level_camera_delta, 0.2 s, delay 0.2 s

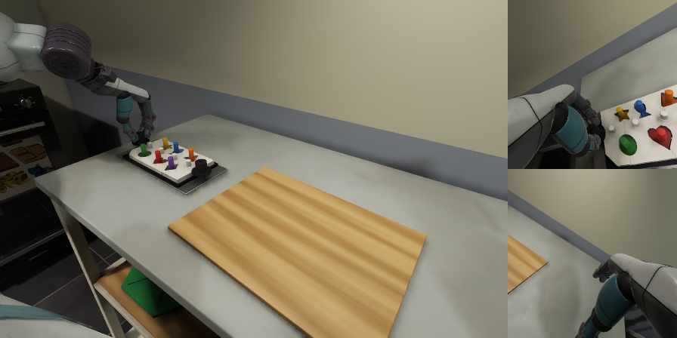R 388 131 99, 0 100 1, 60 0 80, 119, tips 21 -14 152, 30 130 154, 6 130 155. L -312 305 699, 1 100 1, -38 1 -92, 17, tips 21 -37 153, 34 -73 154, 9 -76 154. Camera 362, 1 51 86, 100 -3 0

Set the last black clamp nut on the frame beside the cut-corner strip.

R500500500t500500500i500500500m500500500 L501501499500525502485t501488497i499505498m500506497
